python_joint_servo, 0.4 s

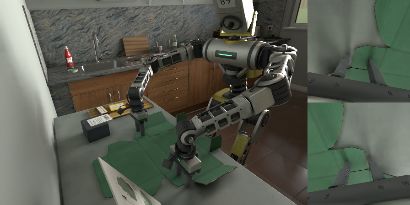R joints 73 30 -88 71 81 -76 49, 529 -165 14, 1 7 -100, -12 -99 -7, 45. L joints 85 22 -112 53 105 -67 20, 572 190 15, -1 -8 -100, -12 -99 8, 44. Torso joints 385. Base. Camera 921 542 549, -51 -75 -42, -81 59 -6
right.servo_j([1.273, 0.528, -1.536, 1.247, 1.413, -1.325, 0.849])
right.gripper.move(0.045)
left.servo_j([1.478, 0.392, -1.948, 0.919, 1.838, -1.166, 0.357])
left.gripper.move(0.044)
torso.move(0.385)
base.move(0.000, 0.000, 0.000)

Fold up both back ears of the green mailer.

right.servo_j([1.278, 0.508, -1.532, 1.244, 1.412, -1.330, 0.863])
right.gripper.move(0.044)
left.servo_j([1.487, 0.384, -1.944, 0.937, 1.832, -1.171, 0.383])
